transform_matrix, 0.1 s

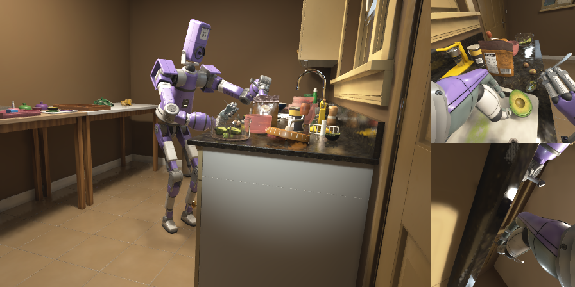R 616 -27 983, 85 -50 19, 19 62 76, 0, tips 15 39 124, 21 52 125, 3 53 125, -12 48 120. L 636 124 983, -16 -39 -91, -93 36 1, 16, tips 15 -25 124, 15 -68 125, 6 -43 74, -10 -40 66. Base. Camera 1826 -1089 1099, -78 60 -19, 61 79 4
right matrix: 0.495 0.194 0.847 0.616 0.606 0.622 -0.496 -0.027 -0.623 0.759 0.190 0.983; gripper: 0.000; thumb: 0.015 0.039 0.124; index: 0.021 0.052 0.125; middle: 0.003 0.053 0.125; ring: -0.012 0.048 0.120
left matrix: -0.325 -0.933 -0.157 0.636 -0.847 0.360 -0.390 0.124 0.420 0.006 -0.907 0.983; gripper: 0.016; thumb: 0.015 -0.025 0.124; index: 0.015 -0.068 0.125; middle: 0.006 -0.043 0.074; ring: -0.010 -0.040 0.066
base: 0.000 0.000 0.000

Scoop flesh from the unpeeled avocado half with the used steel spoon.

right matrix: 0.494 0.196 0.847 0.616 0.606 0.622 -0.497 -0.027 -0.624 0.758 0.189 0.978; thumb: 0.015 0.049 0.121; index: 0.021 0.044 0.122; ring: -0.012 0.047 0.120
left matrix: -0.325 -0.933 -0.157 0.636 -0.847 0.360 -0.391 0.124 0.421 0.006 -0.907 0.983; middle: 0.006 -0.043 0.075
